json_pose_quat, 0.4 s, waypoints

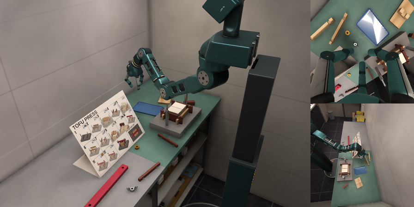R 610 -233 241, 3 -15 -99, -95 -30 2, 39, tips 0 -32 152, 22 13 151, -23 13 151. Base. Camera -171 987 1001, 40 -75 -53, -89 -47 -1
{"arm": {"position": [0.610, -0.233, 0.241], "rotation": [0.052, 0.805, -0.588, 0.057], "gripper": 0.039, "thumb": [0.000, -0.032, 0.152], "index": [0.022, 0.013, 0.151], "middle": [-0.023, 0.013, 0.151]}, "base": [0.000, 0.000, 0.000]}

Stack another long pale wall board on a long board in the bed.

{"arm": {"position": [0.733, -0.189, 0.279], "rotation": [-0.060, 0.767, -0.637, 0.050], "gripper": 0.046, "index": [0.027, 0.015, 0.153], "middle": [-0.027, 0.016, 0.153]}}
